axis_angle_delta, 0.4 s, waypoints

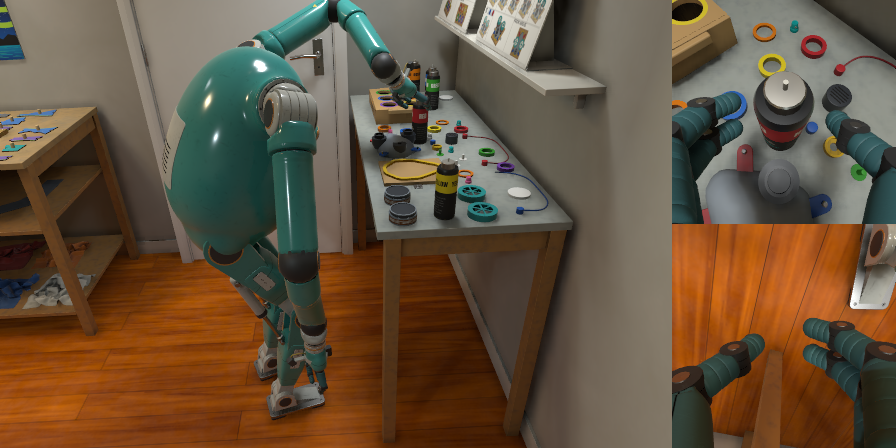R 41 -310 314, -1 -1 -100, -1 100 -1, 30, tips 0 -24 145, 12 23 147, -12 23 147. L 570 102 956, 67 32 -67, 43 -90 0, 66, tips 0 42 146, 12 -41 147, -12 -41 146. Base. Camera -216 -1256 1435, 29 81 -51, 93 -36 -4

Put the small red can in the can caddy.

right position: 0.0 0.0 0.0; gripper: 2.9; thumb: 0.0 0.0 0.0; index: 0.0 0.0 0.0; middle: 0.0 0.0 0.0
left position: 1.5 0.7 -1.4; rotation: -0.48 -0.80 -0.36 0.1; gripper: 5.4; thumb: 0.0 -0.6 0.0; index: 0.0 0.7 0.0; middle: 0.0 0.7 0.0
base: 0.0 0.0 0.0
